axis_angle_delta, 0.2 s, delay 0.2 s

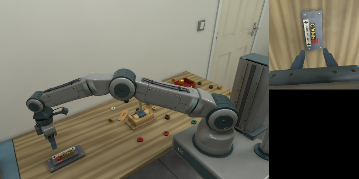R 643 -398 134, 0 0 -100, -8 100 0, 50. Base. Camera 633 358 769, -43 -75 -50, -86 51 -4

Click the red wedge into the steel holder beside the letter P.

done
